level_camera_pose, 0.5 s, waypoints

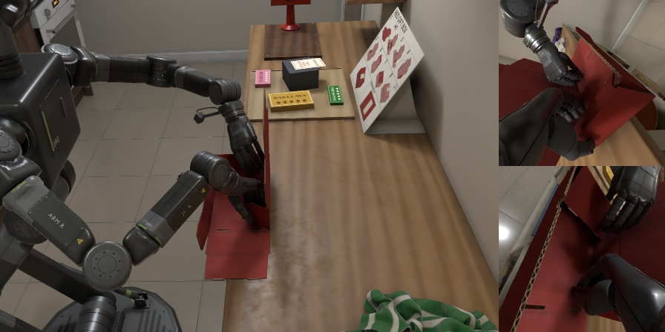R -43 868 990, 27 94 -22, 40 10 91, 0, tips 15 38 124, 18 50 124, 4 48 124, -12 45 120, -25 48 109. L -33 832 1165, 46 89 -7, 4 6 100, 47, tips 15 -15 124, 21 -78 125, 4 -76 125, -12 -76 122, -27 -78 109. Base. Camera 1746, -3 58 81, 100 5 0
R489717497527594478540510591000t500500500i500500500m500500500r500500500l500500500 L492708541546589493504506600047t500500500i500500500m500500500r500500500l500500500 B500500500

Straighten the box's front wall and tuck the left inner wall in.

R488722497523594477539513591000t505537479i501480490m501493496r501499499l499500500 L492711541550586494504505600036t501492500i500504500m500504500r500506500l499506500
